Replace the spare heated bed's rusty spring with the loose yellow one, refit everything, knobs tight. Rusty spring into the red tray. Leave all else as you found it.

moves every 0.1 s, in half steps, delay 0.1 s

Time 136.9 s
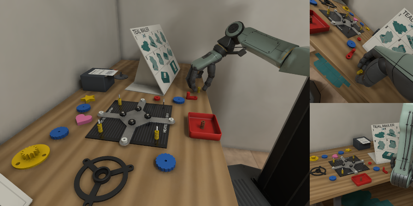C529 R557571424500600500400500493028t519533649i531580650m508580650r487548579e626524355

Rt500503500i500496500m500496500
Rt500505500i500495500m500494500
Ri500495500
Rt500504500i500494500m500494499
Rt500504500i500495500m500494500
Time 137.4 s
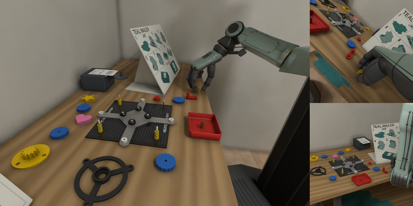C529 R557571424500600500400500493019t519537649i531575650m508575650r487548579e626524355

Ri500494500m500494500
Rt500504500i500494500m500495500
Rt500504500i500494500m500494500
Rt500504500i500494500m500494500
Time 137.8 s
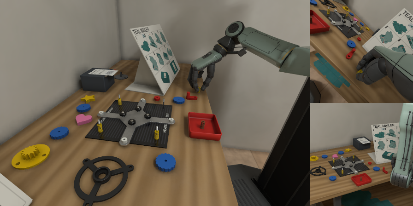C529 R557571424500600500400500493008t520541649i531568650m508568650r487548579e626524355

Rt500501499i500498499m500499499
Rt500504498i499498498m500499498r500500499
Rt501509497i499497498m500498498r500500496
Rt501510497m500497498
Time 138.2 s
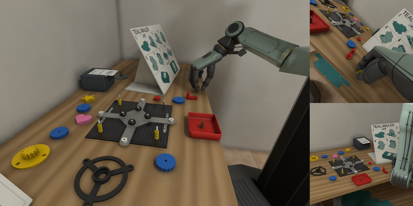C529 R557571424500600500400500493004t519542649i531565650m508565650r487548579e626524355

Rt501506499i499497499m500498499r500500496
R500494500t500504499r500500497
R500484500r500500497
R500470500r500501497
